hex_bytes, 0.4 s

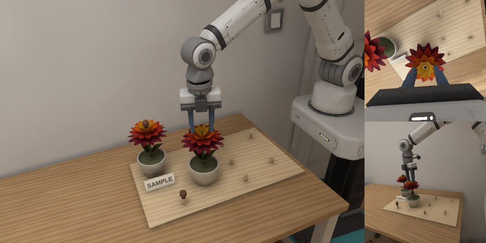R 23 432 655, 0 100 0, 100 0 0, 44. Camera 1449, -4 53 85, 100 8 0

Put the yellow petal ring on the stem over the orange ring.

7FE8057FD80080080085E
